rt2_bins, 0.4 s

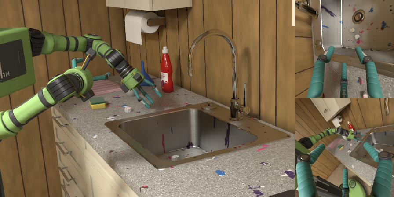R 501 -83 1180, -12 99 -7, 99 13 3, 102. L 550 309 983, 64 8 -77, -29 -90 -32, 63. Camera 1195 -1326 1478, -36 89 -27, 93 36 -7

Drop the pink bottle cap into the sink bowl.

0 128 128 128 128 128 128 0 58 156 129 127 131 106 98
